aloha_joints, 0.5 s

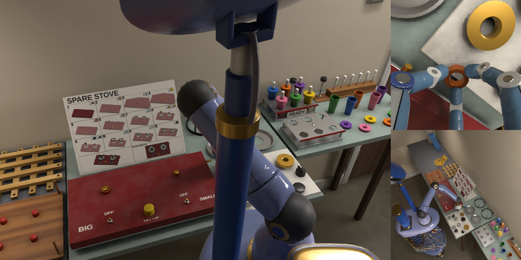R joints -53 53 -50 109 57 47 119, 484 119 42, -1 1 -100, -84 -54 0, 26, tips 0 -19 146, 18 11 146, -19 11 146. Torso joints 575. Base. Camera -416 198 948, 78 2 -63, 2 -100 -1
[-0.926, 0.919, -0.867, 1.907, 0.992, 0.825, 2.073, 0.18, 0.000, -0.019, 0.146, 0.018, 0.011, 0.146, -0.019, 0.011, 0.146, 0.575, 0.000, 0.000, 0.000]

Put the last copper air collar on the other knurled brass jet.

[-1.181, 0.776, -0.928, 1.848, 0.777, 0.942, 2.021, 0.08, 0.000, -0.008, 0.142, 0.004, 0.002, 0.140, -0.006, 0.004, 0.140, 0.575, 0.000, 0.000, 0.000]
